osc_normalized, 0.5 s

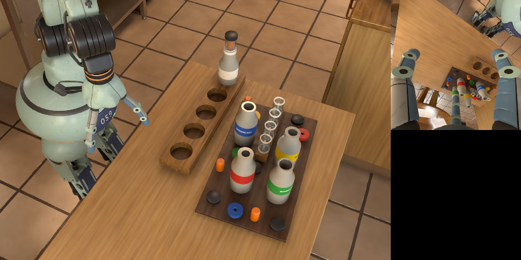R 322 -249 386, 0 0 -100, 0 100 0, 142, tips 0 -82 147, 71 41 147, -71 41 147. Base. Camera 777 -774 1145, -27 59 -76, 91 42 1

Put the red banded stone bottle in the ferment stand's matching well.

[0.000, 0.000, 0.000, 0.000, 0.000, 0.000, -1.00, 0.000, 0.000, 0.000, 0.000, 0.000, 0.000, 0.000, 0.000, 0.000, 0.427, 0.264, -0.033]
